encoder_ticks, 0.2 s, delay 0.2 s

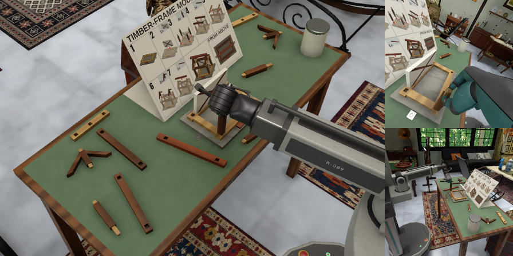R joints 1 96 55 -38 -91 107, 619 -123 147, 26 -4 -96, -26 -97 -3, 0, tips 16 39 121, 16 61 122, 7 33 71, -8 29 65, -17 31 57. Torso joints 697. Base. Camera 311 738 1188, 27 -57 -78, -90 -44 0
2055,3143,55,1621,1009,3266,0,16,39,121,16,61,122,7,33,71,-8,29,65,-17,31,57,697,0,0,2048

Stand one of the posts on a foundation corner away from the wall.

2060,3124,47,1630,1049,3246,0,18,59,114,19,42,116,7,33,70,-8,29,63,-16,31,58,697,0,0,2048
